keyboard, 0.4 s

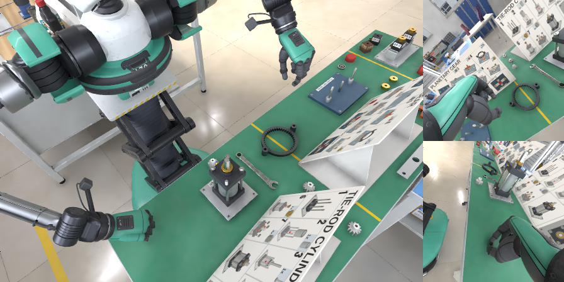R -248 717 252, -3 99 15, 98 0 21, 1, tips 15 34 124, 16 57 125, 6 43 71, -10 40 63, -21 39 57. L 193 521 607, 1 100 -1, -58 1 81, 11, tips 15 -28 124, 15 -65 125, 6 -43 74, -10 -40 66, -22 -39 59. Base. Camera 733, -6 80 60, 100 8 0

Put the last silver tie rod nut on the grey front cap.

R> r6 x1 middle 0 0 -3 ring 0 0 -3 little 0 1 -3
